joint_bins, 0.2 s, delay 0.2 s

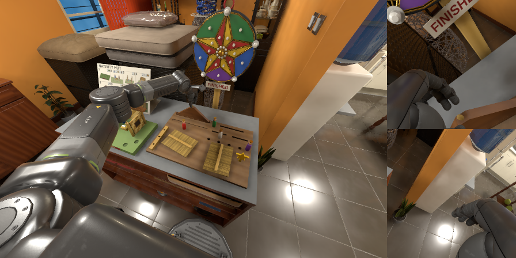R joints 7 117 23 108 -76 77 -143, 383 -398 461, 0 0 -100, 98 -17 0, 96, tips 15 -12 123, 21 106 124, 4 106 125, -13 107 122, -28 104 102. L joints 84 33 -91 56 70 -49 31, 690 260 138, 2 0 -100, -100 2 -2, 30, tips 15 -24 125, 24 -70 126, 6 -69 125, -10 -40 66, -22 -39 60. Torso joints 338. Base. Head 20 46. Camera 74 26 610, 64 24 -73, 34 -94 -1

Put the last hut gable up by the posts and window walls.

128 128 128 128 128 128 128 255 128 128 128 128 128 128 128 128 128 128 128 128 128 128 128 126 127 128 126 128 130 128 80 128 128 128 128 128 128 128 128 128 128 128 128 128 128 128 128 128 128 128 128 128
